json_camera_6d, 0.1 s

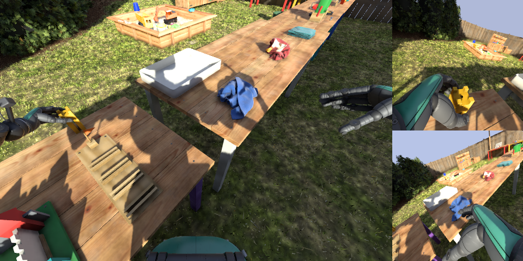R 336 -46 364, -81 26 53, 18 -75 64, 96, tips 15 -12 123, 21 106 124, 4 106 125, -13 107 122, -28 104 102. L -563 -64 647, 55 -5 84, 72 53 -44, 62, tips 15 -8 124, 21 -85 125, 4 -85 125, -13 -86 122, -28 -88 109. Base. Head 0 41. Camera 549, 0 -64 -77
{"right": {"position": [0.336, -0.046, 0.364], "rotation": [-0.564, -0.608, -0.560, 0.175, -0.750, 0.638], "gripper": 0.096, "thumb": [0.015, -0.012, 0.123], "index": [0.021, 0.106, 0.124], "middle": [0.004, 0.106, 0.125], "ring": [-0.013, 0.107, 0.122], "little": [-0.028, 0.104, 0.102]}, "left": {"position": [-0.563, -0.064, 0.647], "rotation": [0.425, -0.845, -0.326, 0.721, 0.533, -0.442], "gripper": 0.062, "thumb": [0.015, -0.008, 0.124], "index": [0.021, -0.085, 0.125], "middle": [0.004, -0.085, 0.125], "ring": [-0.013, -0.086, 0.122], "little": [-0.028, -0.088, 0.109]}, "base": [0.000, 0.000, 0.000], "head": [-0.001, 0.723]}

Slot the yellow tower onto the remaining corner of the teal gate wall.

{"right": {"position": [0.336, -0.046, 0.364], "rotation": [-0.564, -0.608, -0.560, 0.175, -0.750, 0.638], "gripper": 0.096, "thumb": [0.015, -0.012, 0.123], "index": [0.021, 0.106, 0.124], "middle": [0.004, 0.106, 0.125], "ring": [-0.013, 0.107, 0.122], "little": [-0.028, 0.104, 0.102]}, "left": {"position": [-0.563, -0.064, 0.647], "rotation": [0.425, -0.845, -0.325, 0.721, 0.533, -0.442], "gripper": 0.049, "thumb": [0.017, -0.023, 0.124], "index": [0.021, -0.076, 0.125], "middle": [0.004, -0.077, 0.125], "ring": [-0.013, -0.086, 0.122], "little": [-0.028, -0.088, 0.109]}, "base": [0.000, 0.000, 0.000], "head": [-0.001, 0.723]}
